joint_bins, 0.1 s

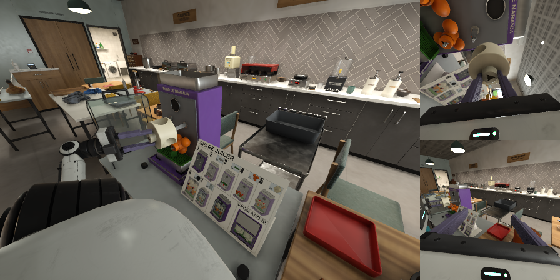R joints -1 47 60 129 -55 82 -11, 334 -289 503, 58 81 -11, 79 -59 -15, 128. L joints -24 30 93 83 117 -97 23, 221 634 328, 97 -25 1, -1 0 100, 43. Torso joints 397. Base. Head 55 31. Camera 122 74 629, 49 70 -52, 82 -58 0

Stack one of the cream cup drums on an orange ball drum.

128 128 128 128 128 128 128 255 128 130 128 119 123 131 121 62 128 128 128 128 128 128
